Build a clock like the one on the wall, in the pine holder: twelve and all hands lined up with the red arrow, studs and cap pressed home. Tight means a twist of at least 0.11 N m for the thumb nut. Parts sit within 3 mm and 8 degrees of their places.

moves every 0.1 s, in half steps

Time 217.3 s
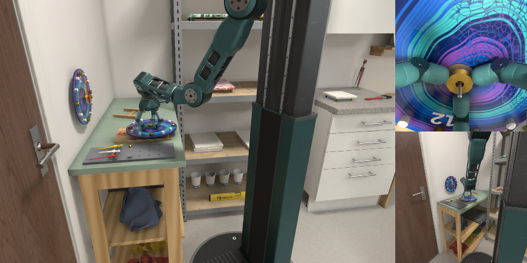C522 R447607532501600500505500400027t500477636i518511636m482511637e504555480

R503500500502394501500t500501500
R502500501500402500500
R500498503502440501500
R500500500500478503500
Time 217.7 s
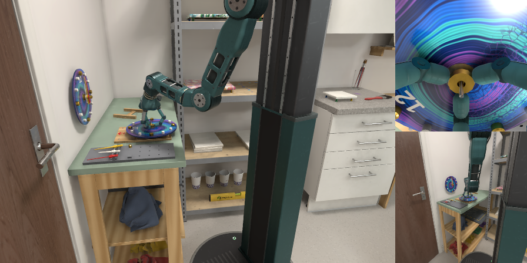C522 R447607532500600501565501424028t500478637i519511637m481511637e511558480

hold
hold
R500500500500506500500t500503500m503499500
R500500500500520497500t500505500m504497500
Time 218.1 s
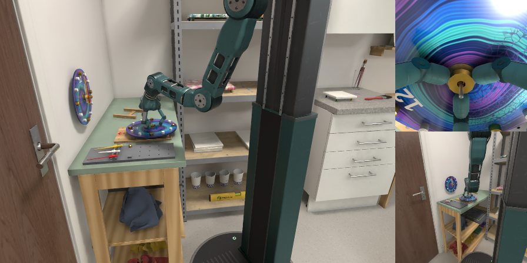C522 R447607532499600501566501425028t500478637i519511637m481511637e512558479

R501500498498556499500t500505500
R501502498498592499500t500499500m505497500
R501502498501610498500t500500499i499499499m501500499
R501500498501614498500t500503498i496498498m503498498
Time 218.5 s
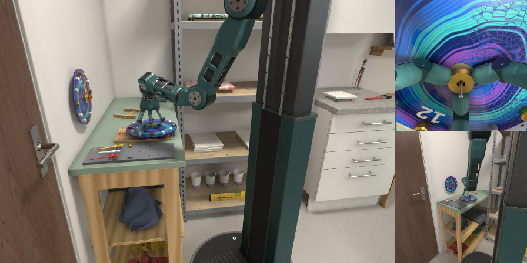C522 R447607532500600500511500401024t500479637i519511637m485509637e505556480

R500500500500616500500t500505497i495497497m503498497
R500500500500614500500
R501500498498614499500
R501500498498606499500t500504498
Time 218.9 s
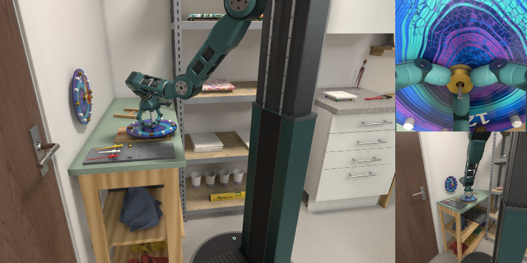C522 R447607532500600500439500421022t500480636i517510635m485509636e492546486

R502498497500566497500
R502498497
R502498497500502500500
hold
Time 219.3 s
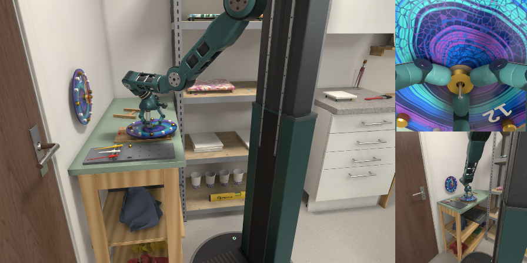C522 R447607532501600500413501451022t500480637i517510635m484509636e488541490

hold
R501498498500500500500
hold
hold
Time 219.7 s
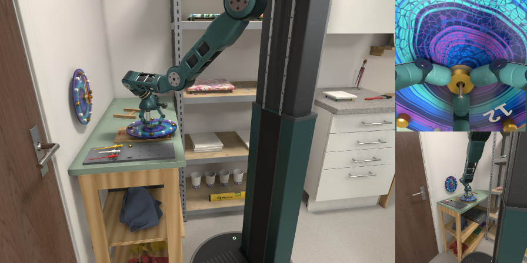C522 R447607532501600500412501452022t500480637i517510635m484509636e488541490

hold
R501500498499492502500t500503498i498498499m503497498
R501500496499484502500t500501499i499499499m501499499
R501500496499476502500t500499500i501500500m499500500
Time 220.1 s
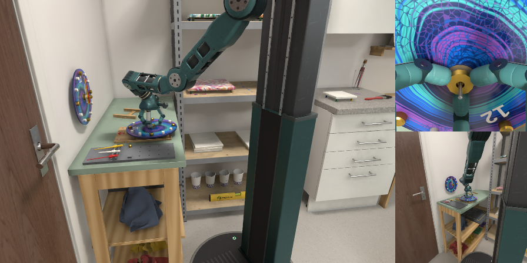C522 R447607532501600500416501446022t500480637i517510635m484509636e488542489

R501500496500464500500t500499500
R500500497500436503500t500498500i502501500m499501500
R500500500500408503500m499501500
R500500500502396501500
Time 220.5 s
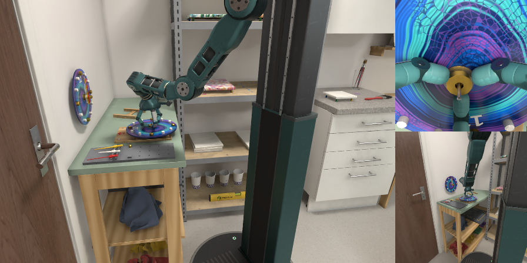C522 R447607532501600500456500410027t500477637i518511635m482510637e495549484

R500500500502394501500
R500500500502394501500
R500500500500394500500
R500500500500394500500
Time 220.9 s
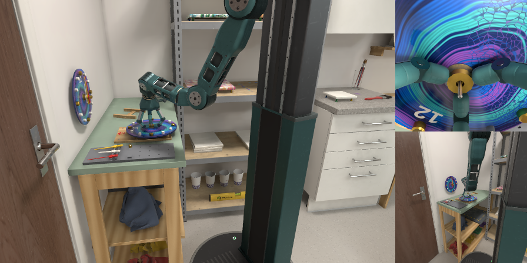C522 R447607531501600500525500403027t500477637i519511636m482510637e507556480

R502500501500402503500
R502500501500440503500
R500500503502478501500
Ri499500500
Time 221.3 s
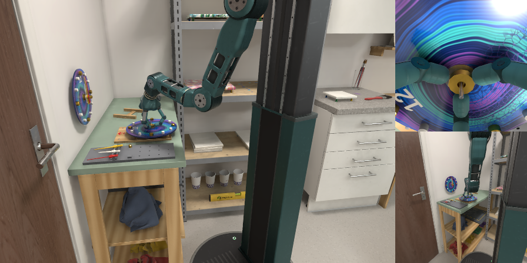C522 R447607532500600501566501425027t500477637i519511636m482510637e512558480

R500500500
R501500498500502500500t500504500i501500501m503499500
R501500498498506499500t500506500m504497500
R500500500498518499500
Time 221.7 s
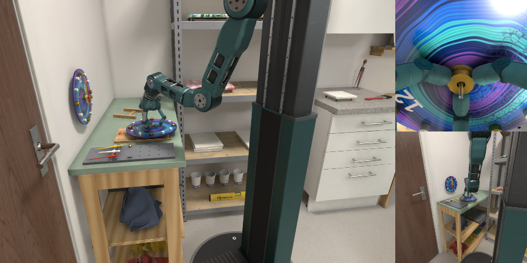C522 R447607532500600500564500423024t500480637i519511636m484509637e512558480

R500500500498556499500t500500499m501500499
R501502498498594499500t500501497i497498498m503498497
R501502498501610498500t500503497i495497497m505497496
R500500500501614498500m504498498
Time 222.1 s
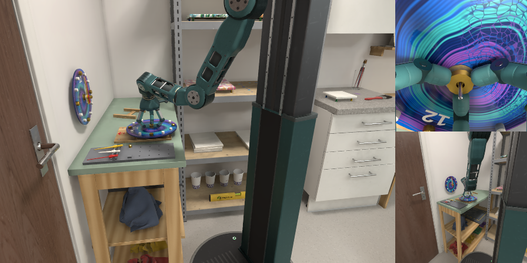C522 R447608532500600500500500400022t500480636i517510635m485509636e505556480

R500500500500614500500i497498499
R500500500500614500500i498499499
R501498498501614498500
R501498498501606498500
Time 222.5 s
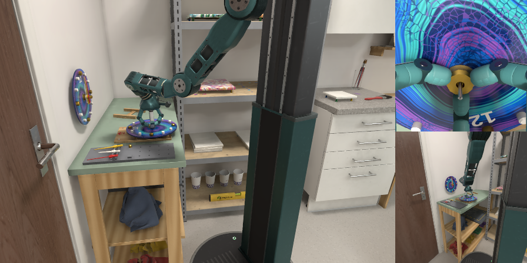C522 R447607532500600500424500435022t500480636i517510635m485509636e492546486

R501500498500566500500
R501498498498524499500
hold
Rt500503499
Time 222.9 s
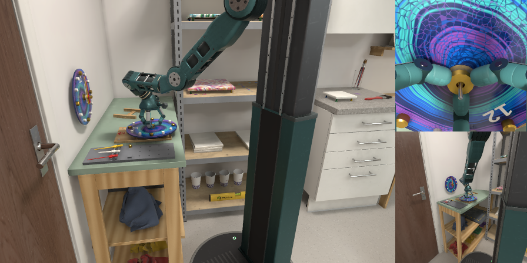C522 R447607532501600500413501451022t500480636i517510635m484509636e488541490

R501500498500498500500
R501500498500494500500t500501499i499499499m501499499
R501500496500488500500t500499500i501500500m499500500
R500500497500480500500
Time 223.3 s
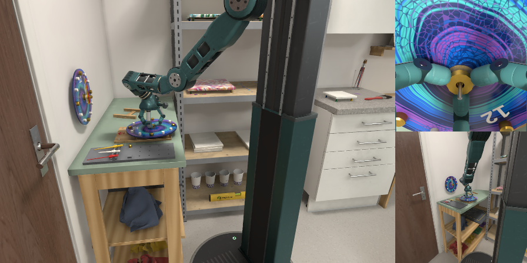C522 R447607532501600500416501446024t500479637i517510635m484510637e488542490

R501500498499470502500t500498500i502501500m498501500
R501500498500442503500
R498500499502412501500
R498500499502398501500i499500500
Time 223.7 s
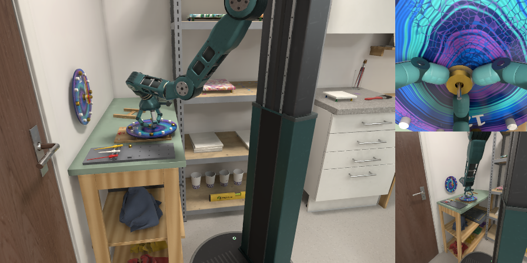C522 R447607532500600500453500412027t500477637i519511635m482510637e495548485

R500500500500394500500
R502500501500394500500
R502500501502394501500t500500499
R500500500500396503500
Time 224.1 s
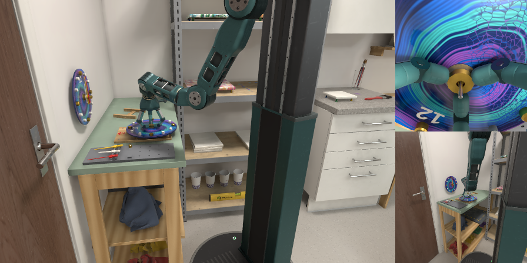C522 R447607532501600500522500402027t500477636i518511635m482510637e506556480

R500500500500398500500
R502498501502430501500
R500498503t500500501
R500500500500496500500
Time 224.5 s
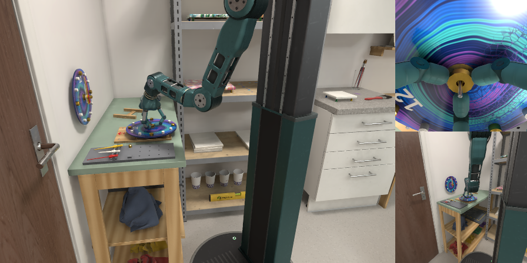C522 R447607532500600501566501425027t500477636i518511636m482510637e512558480

hold
Rt500502500i501500501m502499500
R500502500500504500500t500506500m505497500
R500502500500512500500
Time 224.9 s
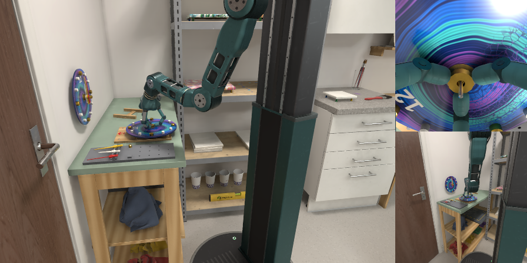C522 R447607532500600501565501424025t500479637i519511636m484509637e512558480

R501502498498548499500t500499500m505497500
R502502497498588499500t500501498i497498499m502499498
R501502498500608500500t500503497i494497497m504498496
R499502502500614500500i495497497
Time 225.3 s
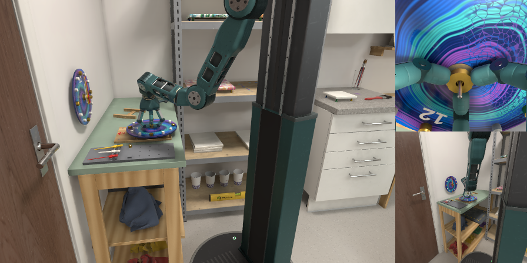C522 R447608531500600500504500400022t500479636i517510636m486508636e506556480

R499500502500616500500t500505498i497498498m503498498
R500498500501614498500
R500500500500614497500
R501500498498610499500
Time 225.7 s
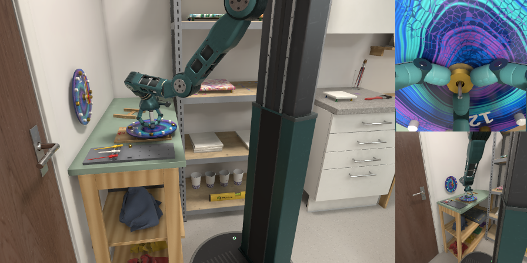C522 R447608532500600500427500432021t500479636i517510636m486508636e492546486

R504498498500574500500
R502498497500530500500
hold
hold
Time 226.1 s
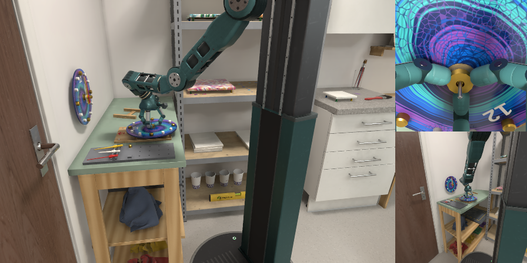C522 R447607532500600500413500451022t500480637i517510636m485509636e488541490

R501498498500500500500
hold
hold
hold
R501498498500500500500
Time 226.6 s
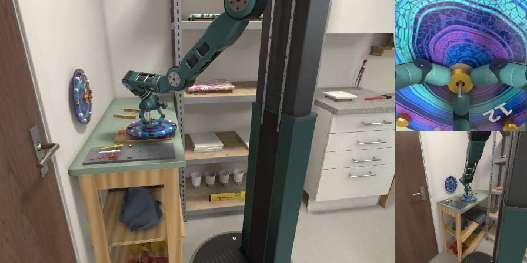C522 R447607532501600501412501452022t500480637i517510636m485509636e488541490

hold
Ri498498499m504497498
hold
Ri498498498m504497497
R501500498499496502500t500502499i499499499m502498498
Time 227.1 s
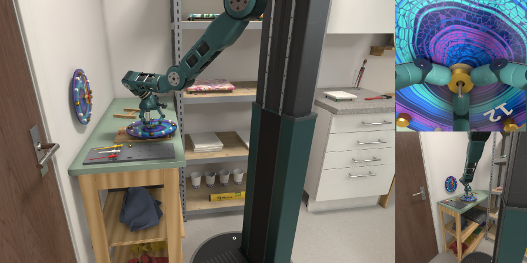C522 R447607532501600500412501452022t500480637i517510636m485508637e487541490

R502500497499488502500t500501500i499500500m500500499
R502500497499480502500t500499500i501500500m499501500
R501500496500472500500t500498500i501501500m499501500
R500500497500452500500t500497500i502501500m499501500
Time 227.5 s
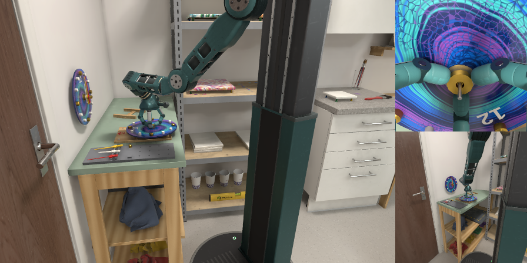C522 R447607532501600500422501438025t500478637i518510636m483510637e489543489

R498500499499424502500
R500502500500402503500i500500499
R500502500500394503500i499500500
R500500500502394501500
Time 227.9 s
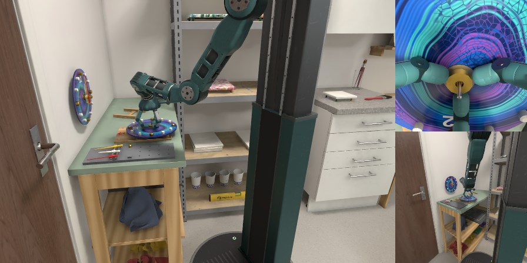C522 R447607532500600499473500404027t500477637i519511636m483510637e499552482

R500500500502394501500
R500500500500394500500
R500500500500396500500
R500500503500416503500
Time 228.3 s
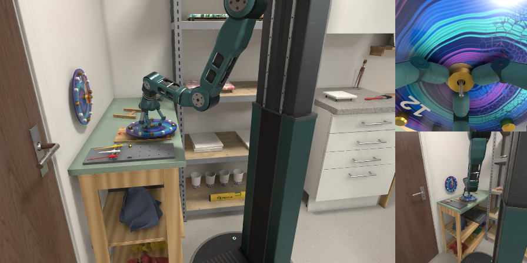C522 R447607531501600500557500418027t500476637i519511636m483510637e510558479

R500500503500456503500t500501500
Ri500500499
hold
hold
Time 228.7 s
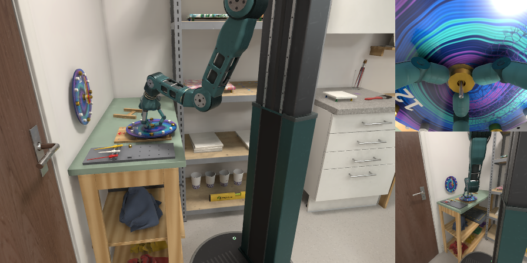C522 R447607532500600500566500425027t500477637i519511636m483510637e512558480

hold
R500500500500506500500t500503500i500500501m502499500
R500500500500518500500t500506500m505497500
R501500498498556499500
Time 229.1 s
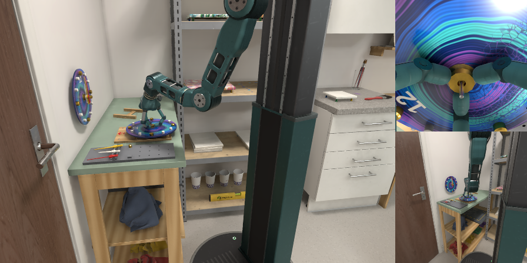C522 R447607532500600500557500418024t500480637i520511637m485509637e511558480

R501502498500594497500t500500499m502499500
R501502498501610498500t500501498i496498498m503499497
R501502498500614500500t500503497i494497497m504498496
R500502500500614500500
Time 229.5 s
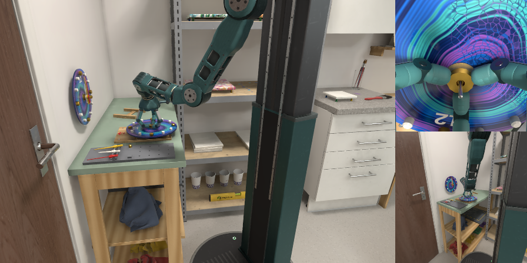C522 R447608532500600500478500402022t500479636i517510636m486508636e502554481

R500500500500614497500i497498498
R501500498498614499500
R501500498500606500500
R502500497501566498500
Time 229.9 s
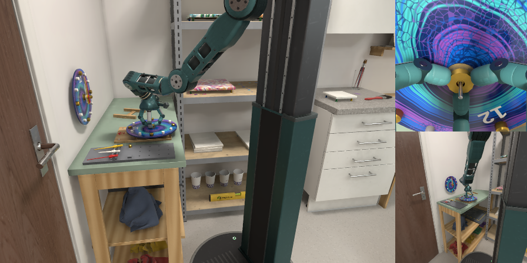C522 R447608532500600500415500447022t500479636i517510636m486508636e489543489

R502498497498524499500
hold
hold
R501498498500500500500
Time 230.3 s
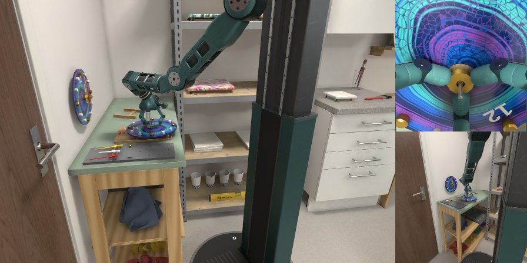C522 R447607532501600500412501452022t500480636i517510636m485508636e488541490

hold
hold
hold
R500500497499492502500i498498499
R501500496499484502500t500501499i499499499m502499499
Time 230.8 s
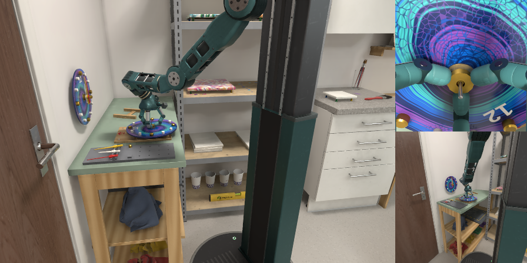C522 R447608532501600500413501451022t500480636i517510636m485508636e487541490

R501500496500474503500t500499500i501500500m499500500
R501500496502464501500t500499500
R500500497500436500500t500498500i502501500m498501500
R500500497499406502500
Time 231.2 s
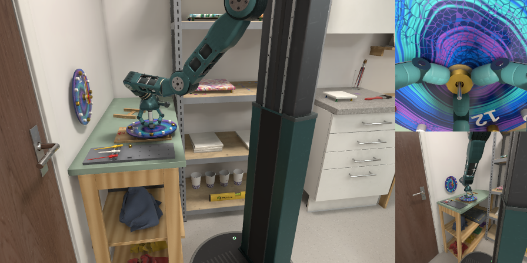C522 R447607532501600500432500427025t500478636i518511636m484509636e492546486

R500500500500394503500
R500500500502394501500i499500500
R500500500502394501500
R500500500502394501500
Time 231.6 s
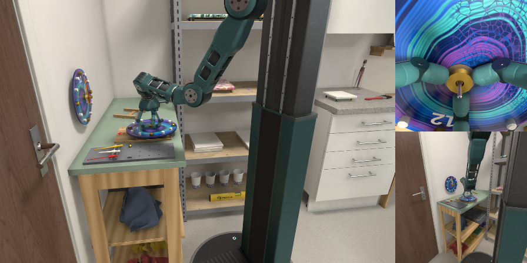C522 R447607532501600500505500400027t500477636i519511636m483510636e504555480

R502500501500394500500
R502500501500402500500
R500498503500440503500t500501500
R500498503500480503500
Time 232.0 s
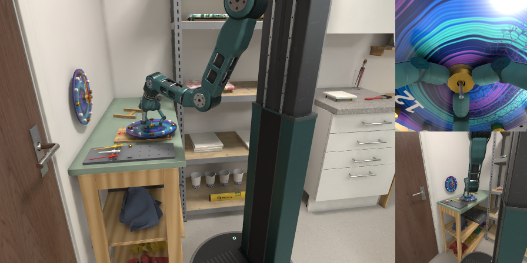C522 R447607532500600500565500424026t500477636i519511636m483510636e511558480

R500500500500496500500
hold
hold
R501502498500506500500t500503500i501500500m502499500
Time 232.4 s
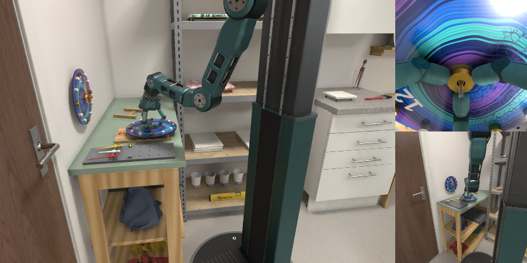C522 R447607532500600500566500425026t500478636i519511636m483510636e512558480

R500502500500520500500t500505500m504498500
R501502498498556499500t500502500
R501500498498592499500i499500500m501500500
R500500500501610498500t500502498i496498498m503498497
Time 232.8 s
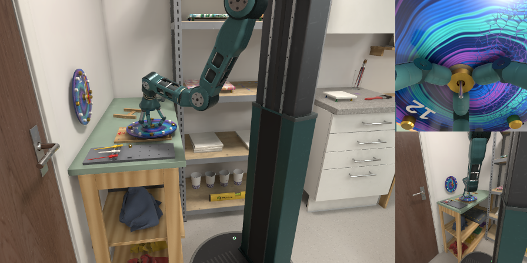C522 R447607532500600499532499405024t500479637i519511636m485509637e508557480

R500502500501614498500i495497498m504498497
R500502500500616500500t500504498
R500500500500614500500
R500500500500614500500
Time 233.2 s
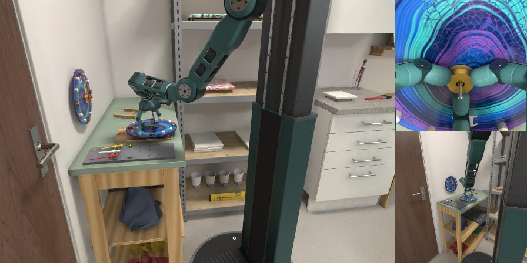C522 R447608532500600500448500415022t500480636i517510635m485509636e495549484

R501500498501606498500
R501498498500566497500
hold
hold
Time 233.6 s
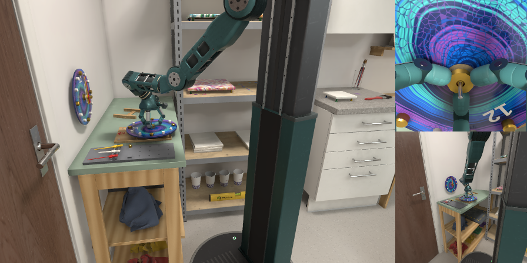C522 R447608532501600500413501451022t500480636i517510636m485509636e488541490

Rt500502499i499499500m502498499
R502500497
R502500497500494500500t500501500i499500500m501499500
R500500497500486500500t500499500i500500499m500500499
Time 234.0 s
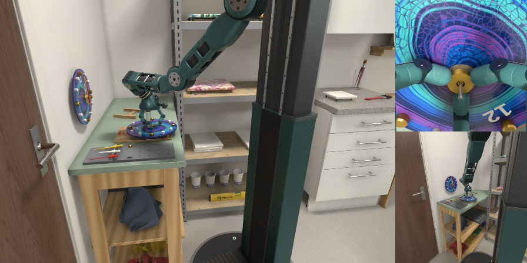C522 R447607532501600500414501450022t500480636i517510636m484509637e488541490

R500500497500478500500i501501500m499500500
R501500498500466503500t500498499i502501499m499501499
R501500498500436503500
R498502499500408500500
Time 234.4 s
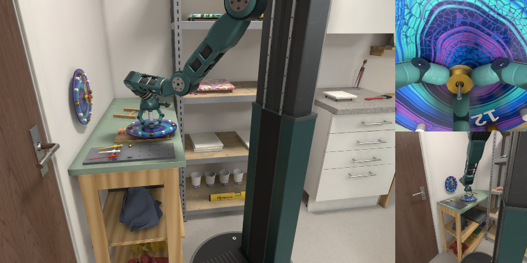C522 R447607532500600500432500426026t500477636i519511635m483510636e492546486

R500500500500396500500i499500500
R500500500502394501500
R503500500502396501500m499501500
R503500500500396500500t500501501i500500501m498501501
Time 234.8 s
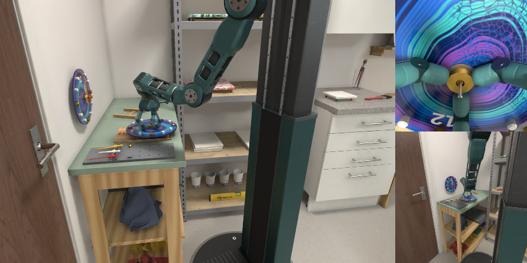C522 R447608532501600500495500400026t500477636i519511635m483510636e504555480

R500500500500394500500
R502500501502402501500t500501500m498501500
R500500503500440503500
R499500502499478502500
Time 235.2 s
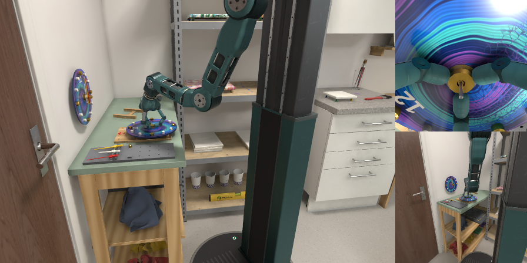C522 R447607532500600501563500422027t500478636i519511636m481511636e512558480

R500500500500496500500
Ri500500499
R500500500500502500500t500503500i500500499m502499500
R500500500500506500500t500505500i499500500m504498500
